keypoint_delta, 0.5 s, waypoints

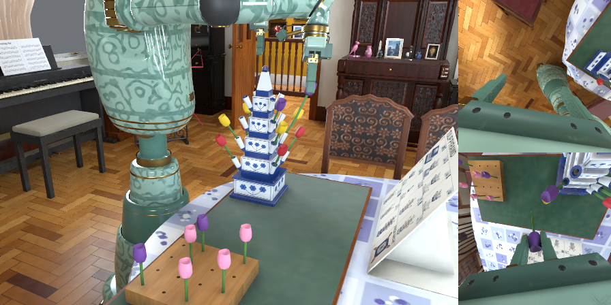R 208 185 982, -6 97 -23, 13 24 96, 24. L 126 146 1588, 0 100 0, -15 0 -99, 110. Base. Camera 568, 0 34 94, 100 -1 0

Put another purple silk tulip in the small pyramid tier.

R535512700474496504469495495 L500500500 B500500500
